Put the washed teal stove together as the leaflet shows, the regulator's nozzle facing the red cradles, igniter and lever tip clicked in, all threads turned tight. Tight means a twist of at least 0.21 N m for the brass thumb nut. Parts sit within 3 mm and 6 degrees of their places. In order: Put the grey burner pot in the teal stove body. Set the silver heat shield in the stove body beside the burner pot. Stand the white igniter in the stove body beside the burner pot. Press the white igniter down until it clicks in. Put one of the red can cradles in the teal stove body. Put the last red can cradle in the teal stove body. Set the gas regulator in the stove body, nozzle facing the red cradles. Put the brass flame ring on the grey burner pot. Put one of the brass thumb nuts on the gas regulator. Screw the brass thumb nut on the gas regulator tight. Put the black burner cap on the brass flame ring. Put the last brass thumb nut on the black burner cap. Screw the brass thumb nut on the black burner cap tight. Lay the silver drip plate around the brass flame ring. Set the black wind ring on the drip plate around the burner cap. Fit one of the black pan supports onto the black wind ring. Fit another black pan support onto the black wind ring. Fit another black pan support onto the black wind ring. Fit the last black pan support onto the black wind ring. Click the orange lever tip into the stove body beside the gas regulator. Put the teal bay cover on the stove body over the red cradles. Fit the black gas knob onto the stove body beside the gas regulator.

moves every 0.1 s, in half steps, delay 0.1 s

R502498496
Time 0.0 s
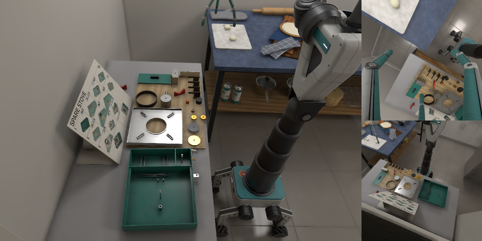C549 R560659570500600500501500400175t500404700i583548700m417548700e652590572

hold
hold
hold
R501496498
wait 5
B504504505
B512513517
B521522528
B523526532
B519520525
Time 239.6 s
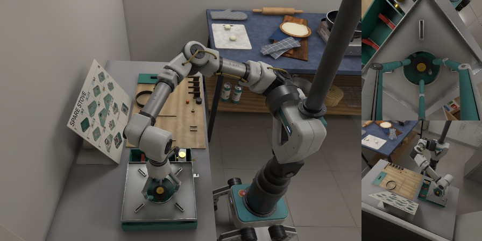C549 R493718352500600499529499404072t500457699i536521699m463522699e520630437

hold
R503514499
R502530501498500499500
R502540501i545524494
R502536501
R503522499
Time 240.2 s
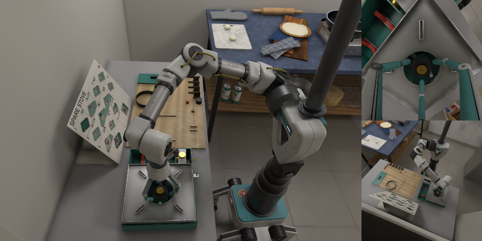C549 R493723353500600498529498404072t500457699i536521699m463522699e519632438

hold
Ri545524495
Rm456525495
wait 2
R503502499m456524494
R503506499
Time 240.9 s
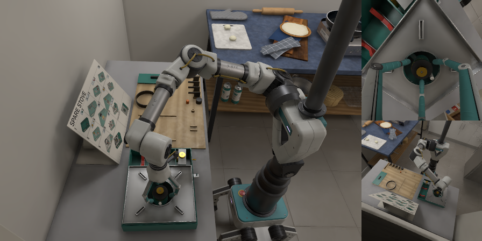C549 R493725353500600498529498404072t500457699i536521699m463522699e519634438

R503508499
hold
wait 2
Rt500495501i513506501m488507501
Rt500502501i501500501m500500501
Rt500504500i498498500m503498500
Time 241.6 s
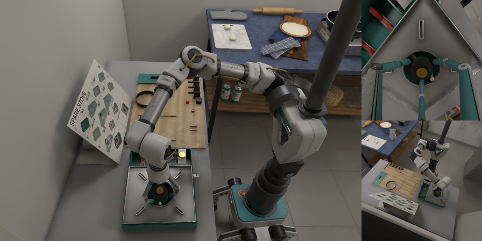C549 R493726353501600499529498404072t500457699i536521699m463521699e519635437

R503500499500498500500t500505499i496498500m504498500
Rt500505500i496498500m504497500e501498498
Rt500502500i498499500m502499500
Rt500515497i481489496m519489496
Rt500501500i499499500m501499500
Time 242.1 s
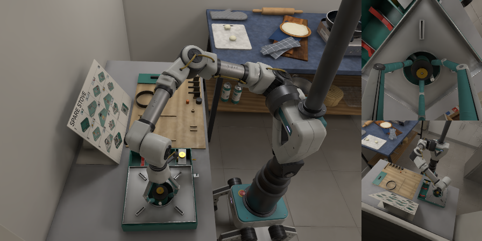C549 R493726353501600498530498405059t500464699i531518699m468518699e519634437

R504498497t500507499i492495499m510494498
Rt500498501i503502501m499501500
hold
hold
Ri501500500m501499500
hold
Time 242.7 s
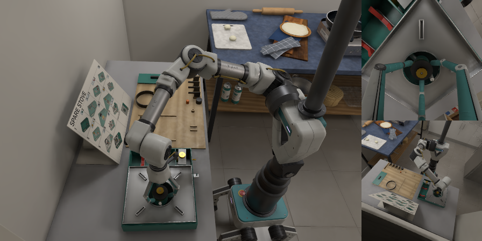C549 R493726353501600498530498405056t500466700i529517700m469518699e519634437

Ri499500500
Rt500501500
hold
R502500501
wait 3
R502468501
R500440509
R493424548t500491501i508504501m494503501
R485432591500502500500t500475501i520512501m480512501
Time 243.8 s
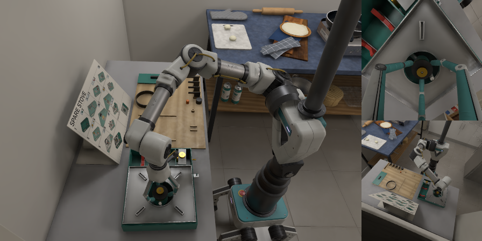C549 R493723353501600498530498405057t500466700i531518700m469518699e519632438

R476450633t500467500i529517500m471517500
R473466653t500475499i522513499m478513499
R471478661
R472488660502502501500t500497499
R472494660e532500624
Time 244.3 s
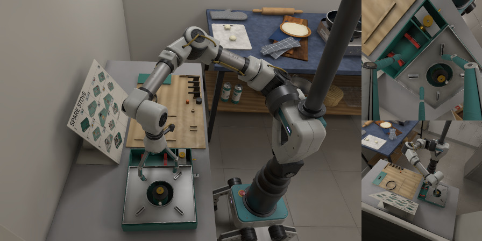C549 R488713377500600498529498404128t500429700i561535700m439535700e522627461

R472496660e536506619
R471498661
R471502661503500499500
R472504660
R474506656
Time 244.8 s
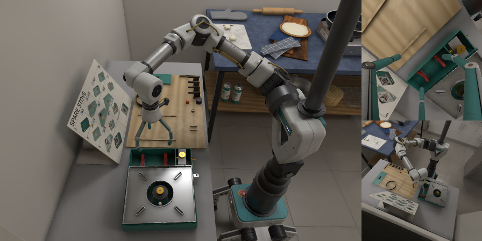C549 R481713413500600498528498404129t500429699i561536700m439536700e532630490

R475508654503502499500e546526589
R473510658e549526583
R470512659e550526577
R471514661502502501500e548532572
R473518658e545532564
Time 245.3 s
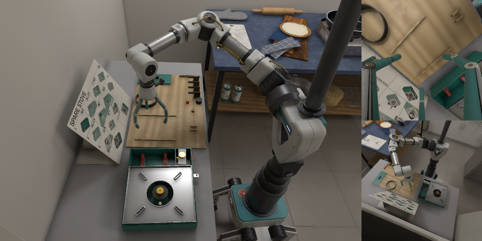C549 R475715445501600499528498404129t500429699i561536700m439536700e542635508

R472520655
R473524653504502502500
R472528655
R474534647
R478538634
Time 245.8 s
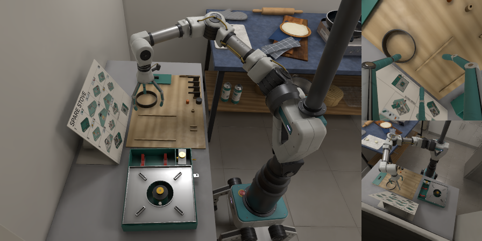C549 R469720474500600499527499404129t500429699i561536700m439536700e548640517

R485542601
R489540570
R495528538
hold
hold
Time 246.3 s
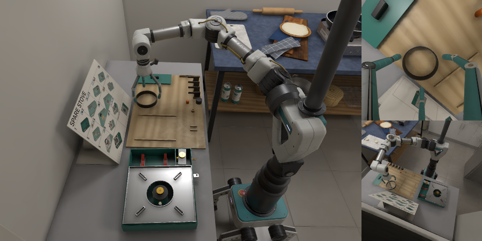C549 R465728495500600500526500404129t500429699i561536700m439536700e551646521

hold
hold
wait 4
R502514496
R503532495
R502544496
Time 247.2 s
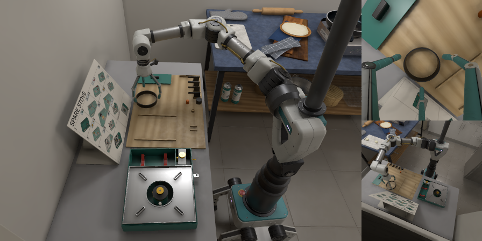C549 R465730495500600500526500404129t500429699i561536700m439536700e551647521

R502542496
R503526499
R504514497
hold
Rt500503500i499499500m502499500
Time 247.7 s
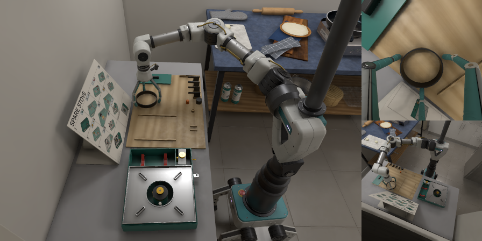C549 R465737495500600500526500404129t500429699i561536700m439536700e550649521

Rt500506500i497498500m504498500
R503496499m504498500
Rt500506500i497498500m504498500
Rt500506500i497498500m504497500
Rt500506500i497498500m504497500
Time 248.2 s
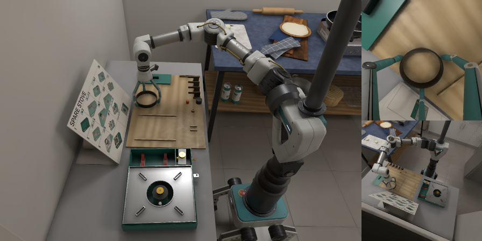C549 R465737495500600500526500404118t500436699i558533700m443533700e551649521

Rt500500501i496498500m499500500
Rt500503500i497498500m503498500
Rt500508500i492495500m510494500
Rt500513499i487492500m516491500
Rt500512500i485491500m516491500
R504492497
R504486497m516490500
R501474498
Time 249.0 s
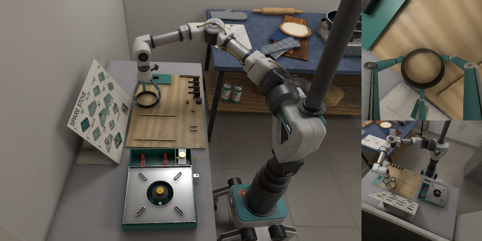C549 R465737495500600500526500404112t500440699i556532700m445532699e551649521

R501464498i485492500
R501460498
R504460497
R504470497
hold
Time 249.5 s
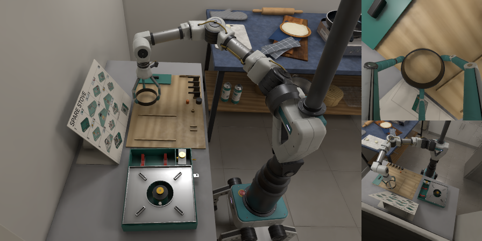C549 R465731495500600500526500404112t500440699i556532700m445532699e551647521

hold
hold
hold
R506478478
R510460456
R517446417
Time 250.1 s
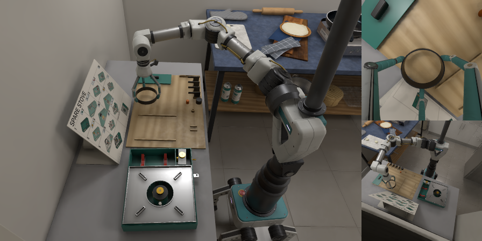C549 R466728494500600500526500404112t500440699i556532700m445532699e551646521

R523444387
R528450363
R531454348
R532462345499498497500
R532466345
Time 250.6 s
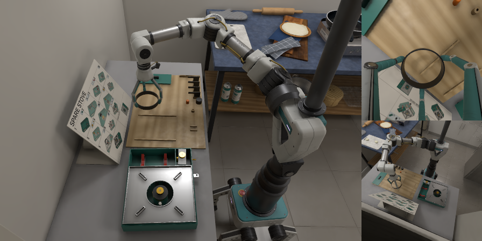C549 R470719470499600500526501404112t500440699i556532700m445532699e546640515

R532470347e456472443
R531474348500498500500
R532476345i484493500m516491500
R533476343
R532480340
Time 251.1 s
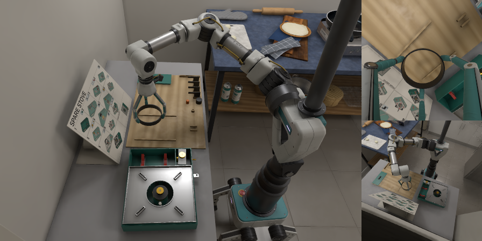C549 R476713439500600501528501404112t500441699i556533700m445532699e536634501

R531482342e450480410
R532484345498498499500e455478405
R532486347
R533488347
R530490346499498502500
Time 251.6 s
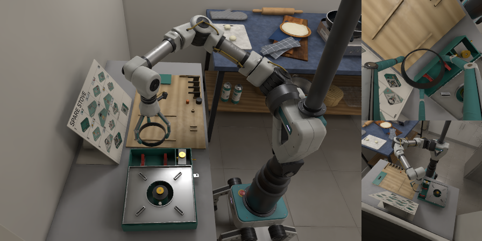C549 R482711408501600501528500404112t500441699i556533700m445532699e527629481

R531492344499498502500
R534496341
R533500343
R532504345
R530510355e486510376
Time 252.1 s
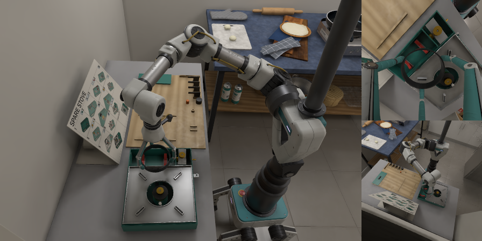C549 R487710380500600501529501404112t500441699i556533700m445532699e522628461

R527518369497498501500e490514387
R523528398i485491500m516492500
R516532430
R510524460
hold
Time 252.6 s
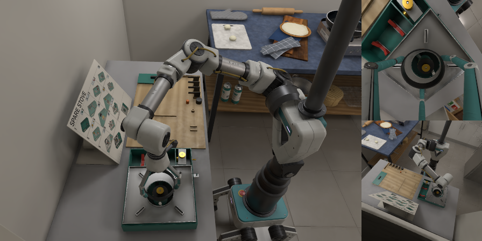C549 R492715355500600500530500405112t500441699i556533700m445533699e520631438

hold
Ri484492500m516491500
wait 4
R503500499
hold
hold
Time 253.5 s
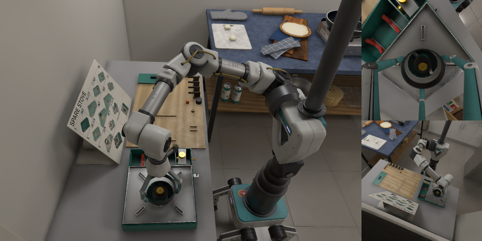C549 R492716353500600500530500405112t500441699i556533700m445533699e520632438

R502514501502500501500
R502530501
R503540499i483493500
R503538499
R504524497
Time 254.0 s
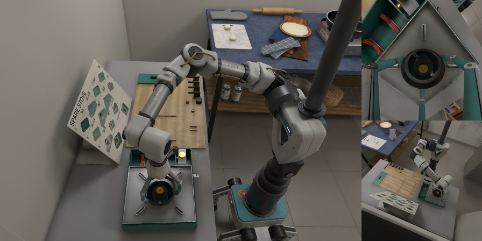C549 R492720354500600500530500405112t500441699i556533700m445533699e519633438

hold
hold
hold
hold
R503500499
R501504498t500508500i488494501m512494501
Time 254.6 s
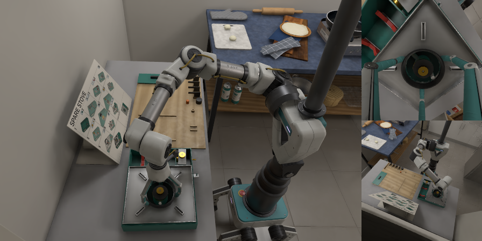C549 R492723354500600500530500405112t500441699i555533700m445533699e519635437

Rt500503500i496498500m504498500
Rt500499500i501500500m499500500
Rt500499500i501501500m499500500
Rt500498500i501501500m499501500
Rt500498500i501501500m498501500
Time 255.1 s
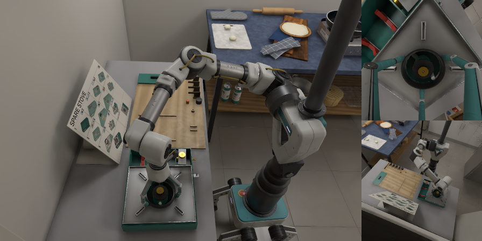C549 R492724354500600500530500405116t500439699i558535699m443533699e518635437

R503498499t500493500i504502500m496502500
Rt500493500m497501500
Ri502500500m499500500
Ri499499500
Ri498498500
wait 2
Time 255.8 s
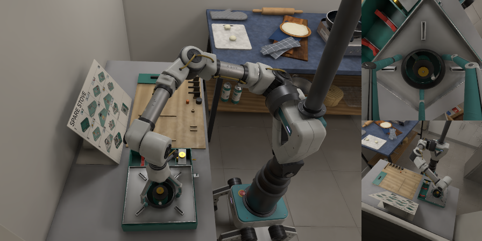C549 R492724354500600500530500405125t500431699i560535700m440535699e518635437

R502468501
R505440509500496500500t500503500i498499500m502498500
R515420547500486500500t500509500i493496500m507496500
R527424593501474498500t500513500i490494500m511494500
R534440632501464498500t500513500i490494500m511494500
R538456651501458498500t500512500i490494500m511494500
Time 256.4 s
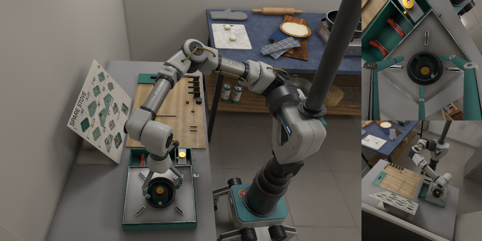C549 R493714359500600500536500407107t500441699i553531699m447530699e520630444

R542470658501454498500t500512500i490494500m510494500e529488656
R541476659502454501500t500512500i490494500m510494500e540492657
R543482660503454499500t500512500i490494500m510494500
R543486660503454499500t500512500i490494500m510494500
R542490662503454499500t500512500i490494500m510494500
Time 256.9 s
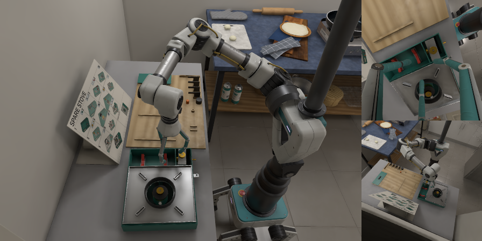C549 R502707394499600500565500424064t500464699i535520699m466520699e529627483

R541494664501454498500t500512500i489494500m510494500
R542494662501454498500t500512500i489494500m510494500e586538645
R542496658501454498500t500505500i489494500m510494500e594540636
R542498658503454499500t500504500i496498500m504498500
R541500659503454499500i496498500m504498500
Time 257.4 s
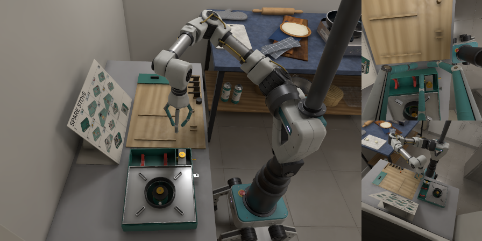C549 R509707424500600499584500446029t500481699i519511700m481511700e542633507

R541502659503454499500t500505499i495497499m505497499
R541502659503456499500t500501500i498499500m502499500
R542504658503456499500
R543504660503454499500
R543508660503454499500t500499500
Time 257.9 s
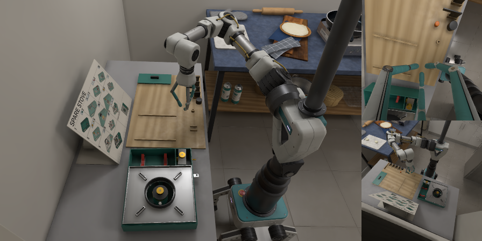C549 R517707460500600499597500477021t500483699i515509699m485509699e571649533

R541510659503454499500
R542512658503454499500
R542514658503454499500
R543516660502454501500e620576518
R542518662502454501500e613576510
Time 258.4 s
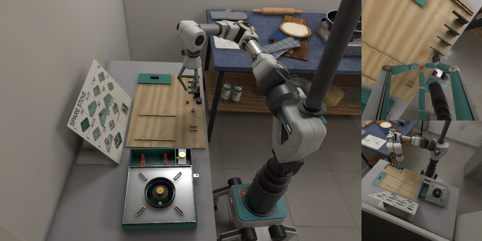C549 R524710489500600500600500506022t500483699i515509699m485509699e592661541

R541522659502454501500
R539528654503454499500e593546500
R539536645503458499500e588520498
R536540633503462499500e580496499
R528542602503470499500
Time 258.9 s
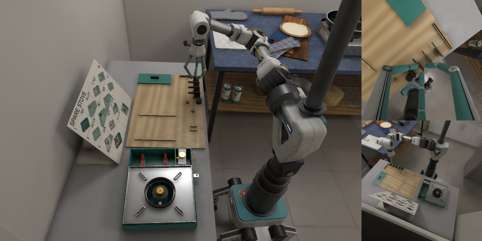C549 R533716524500600499592500539022t500483699i515509699m485509699e617673542

R521540572502478501500
R510530538
R506516516502494501500
hold
hold
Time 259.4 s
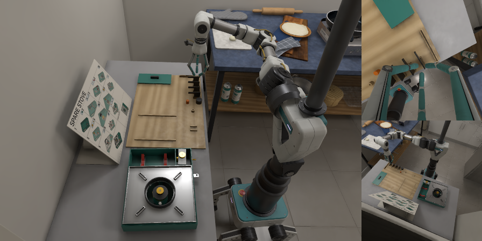C549 R536723536500600500587500550022t500483699i515509699m485509699e622672542

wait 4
R501496498
hold
hold
R501518498
R499542497
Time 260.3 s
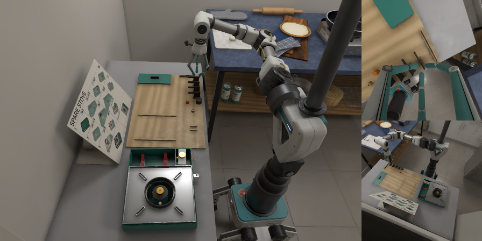C549 R536723536500600500587500550022t500483699i515509699m485509699e622672542

R499558497
R501556498
R504538497
R504520497
hold
